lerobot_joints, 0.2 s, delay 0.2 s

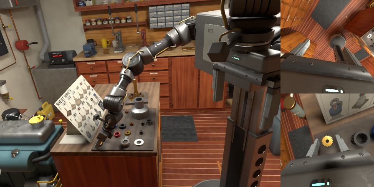R joints 70 12 -120 50 -46 -28 -9, 678 -280 25, 44 -32 -84, -59 -80 0, 54. L joints -23 143 28 100 -73 45 131, 466 429 543, 0 0 -100, 0 -100 0, 110. Torso joints 934. Base. Camera 772 694 771, -31 -84 -44, -92 39 -9
{"right_j1.pos": 70.4, "right_j2.pos": 11.9, "right_j3.pos": -120.2, "right_j4.pos": 50.4, "right_j5.pos": -46.5, "right_j6.pos": -27.6, "right_j7.pos": -9.0, "right_grip.pos": 49, "left_j1.pos": -23.0, "left_j2.pos": 142.6, "left_j3.pos": 27.6, "left_j4.pos": 99.7, "left_j5.pos": -72.7, "left_j6.pos": 44.9, "left_j7.pos": 130.8, "left_grip.pos": 100, "t1.pos": 933.8, "forward.pos": 0.0, "left.pos": 0.0, "turn_left.pos": 0.0}

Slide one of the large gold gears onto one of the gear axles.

{"right_j1.pos": 71.1, "right_j2.pos": 11.4, "right_j3.pos": -122.2, "right_j4.pos": 50.6, "right_j5.pos": -46.3, "right_j6.pos": -26.5, "right_j7.pos": -7.3, "right_grip.pos": 23, "left_j1.pos": -23.0, "left_j2.pos": 142.7, "left_j3.pos": 27.6, "left_j4.pos": 99.7, "left_j5.pos": -72.7, "left_j6.pos": 44.9, "left_j7.pos": 130.8, "left_grip.pos": 100, "t1.pos": 933.6, "forward.pos": 0.0, "left.pos": 0.0, "turn_left.pos": 0.0}
